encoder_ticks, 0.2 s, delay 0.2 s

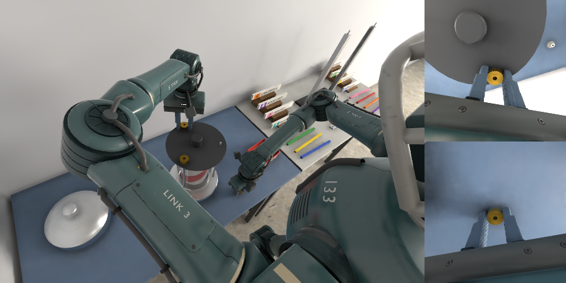R joints 72 22 -114 108 -118 68 -84, 321 -53 16, 1 -1 -100, -1 -100 1, 25. L joints 110 20 -113 80 -68 79 21, 517 88 281, 0 1 -100, 55 83 0, 24. Torso joints 411. Base. Camera 122 315 766, 47 -43 -77, -56 -82 11
2864,2295,752,3274,704,2823,1094,25,3300,2272,764,2961,1270,2945,2285,24,411,0,0,2048

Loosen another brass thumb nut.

2859,2293,749,3266,703,2818,1090,19,3339,2250,698,2954,1323,2900,2892,20,411,0,0,2048
